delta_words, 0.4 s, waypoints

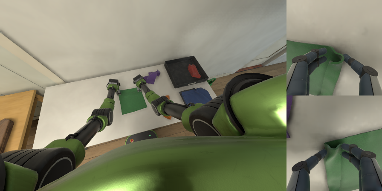R -49 923 530, 3 99 -12, 21 -13 -97, 36, tips 0 -27 145, 12 26 147, -12 26 147. L -266 918 490, 3 99 -12, -29 12 95, 38, tips 0 29 145, 12 -27 146, -12 -26 146. Base. Camera 955, 0 90 44, 100 0 0

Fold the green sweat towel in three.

R right 1 down 3 tipaway 5 tipleft 1 close 15t500508500i500492500m500492500 L down 1 away 3 tipaway 5 tipleft 1 close 13t500494500i500507500m500508500 B500500500
